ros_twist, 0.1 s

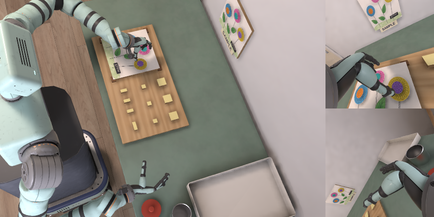R 371 -328 201, 73 68 5, 64 -67 -38, 81, tips 13 -10 103, 18 89 104, 3 90 105. L 539 196 84, 14 -21 -97, -93 -36 -6, 52, tips 12 6 103, 13 -80 104, 5 -36 62. Base. Camera 181 -541 1465, 22 31 -92, 92 -39 9

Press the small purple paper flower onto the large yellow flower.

right_twist: {linear: {x: 0.000, y: 0.000, z: 0.000}, angular: {x: 0.00, y: 0.00, z: 0.00}}
right_gripper: {position: 0.081}
right_thumb: {thumb_x: 0.000, thumb_y: 0.000, thumb_z: 0.000}
right_index: {index_x: 0.000, index_y: 0.000, index_z: 0.000}
right_middle: {middle_x: 0.000, middle_y: 0.000, middle_z: 0.000}
left_twist: {linear: {x: -0.035, y: 0.087, z: 0.170}, angular: {x: -0.34, y: 0.00, z: 0.00}}
left_gripper: {position: 0.049}
left_thumb: {thumb_x: 0.000, thumb_y: 0.000, thumb_z: 0.000}
left_index: {index_x: 0.000, index_y: 0.000, index_z: 0.000}
left_middle: {middle_x: 0.000, middle_y: 0.000, middle_z: 0.000}
cmd_vel: {linear: {x: 0.000, y: 0.000}, angular: {z: 0.00}}
